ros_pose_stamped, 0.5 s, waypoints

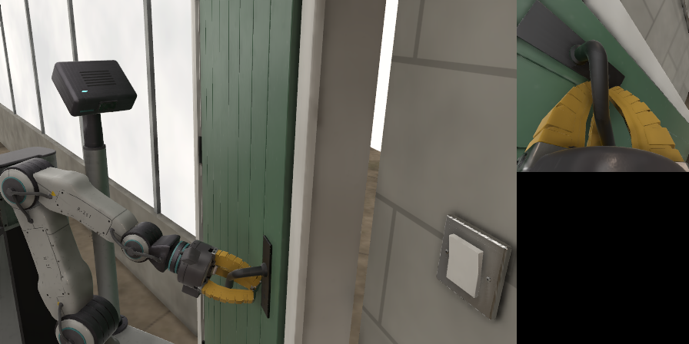R 433 83 962, 94 20 -26, 4 -85 -52, 11. Camera 755 -567 1436, -42 85 -31, 89 45 3
pose: {position: {x: 0.4331, y: 0.0834, z: 0.9619}, orientation: {x: -0.781, y: 0.141, z: -0.562, w: 0.232}}
gripper: {position: 0.0108}

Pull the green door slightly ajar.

pose: {position: {x: 0.4096, y: 0.0760, z: 0.9487}, orientation: {x: -0.863, y: 0.190, z: -0.428, w: 0.191}}
gripper: {position: 0.0067}
